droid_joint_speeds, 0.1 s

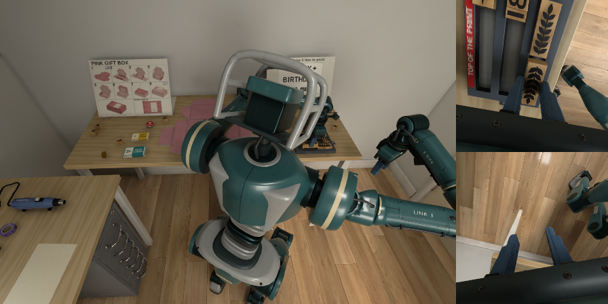R joints 121 82 -102 121 -76 103 -19, 341 -359 147, 1 0 -100, -86 50 0, 42. L joints 96 -5 -96 67 -82 86 12, 470 -96 56, 0 1 -100, -86 -50 0, 25. Torso joints 276. Base. Camera -391 -123 801, 60 33 -72, 47 -88 -1

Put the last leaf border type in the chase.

[0.00, 0.00, 0.00, 0.00, 0.00, 0.00, 0.00, 0.62, -0.08, 0.02, -0.05, 0.04, -0.06, -0.07, 0.02, 0.83, 0.000, 0.000, 0.000, 0.00]
